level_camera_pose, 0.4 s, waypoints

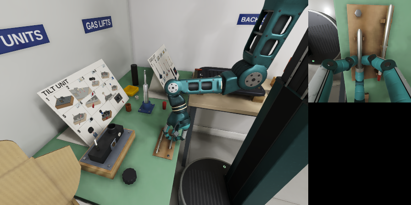R 80 503 447, -17 99 4, -68 -15 72, 13, tips 0 -11 152, 10 5 152, -20 12 151. Base. Camera 529, -1 57 82, 100 1 0
R520626362483599504432485572013t500500500i500500500m500500500 B500500500

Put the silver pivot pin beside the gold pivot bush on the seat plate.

R517620360481598502444488582020t500527481i467481469m534481476
